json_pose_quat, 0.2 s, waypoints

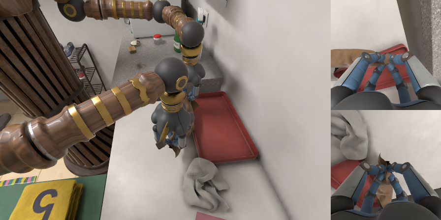R 736 -158 927, 0 0 -100, -73 69 0, 7, tips 0 -13 176, 13 0 175, 0 13 175, -10 -3 174. L 728 89 925, 0 0 -100, -73 69 0, 10, tips 0 15 176, 14 0 175, -1 -14 176, -12 1 175. Base. Camera 834 -444 1419, -26 62 -74, 94 33 -5
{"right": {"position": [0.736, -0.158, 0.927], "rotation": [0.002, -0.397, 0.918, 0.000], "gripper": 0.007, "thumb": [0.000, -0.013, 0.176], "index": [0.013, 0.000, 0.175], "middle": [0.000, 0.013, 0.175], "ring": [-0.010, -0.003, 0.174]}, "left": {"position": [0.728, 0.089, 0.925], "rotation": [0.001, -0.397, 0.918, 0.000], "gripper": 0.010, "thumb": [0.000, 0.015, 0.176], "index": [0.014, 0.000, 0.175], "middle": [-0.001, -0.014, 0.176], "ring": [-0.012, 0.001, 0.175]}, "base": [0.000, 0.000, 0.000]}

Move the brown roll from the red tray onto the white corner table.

{"right": {"position": [0.709, -0.170, 0.926], "rotation": [-0.002, -0.352, 0.936, 0.001], "gripper": 0.000, "thumb": [0.000, 0.000, 0.167], "index": [-0.008, 0.000, 0.161], "middle": [0.000, -0.008, 0.161], "ring": [0.008, 0.000, 0.162]}, "left": {"position": [0.726, 0.078, 0.924], "rotation": [0.001, -0.352, 0.936, 0.000], "gripper": 0.000, "thumb": [0.000, 0.010, 0.174], "index": [0.007, 0.000, 0.171], "middle": [0.000, -0.006, 0.172], "ring": [-0.006, 0.000, 0.172]}}
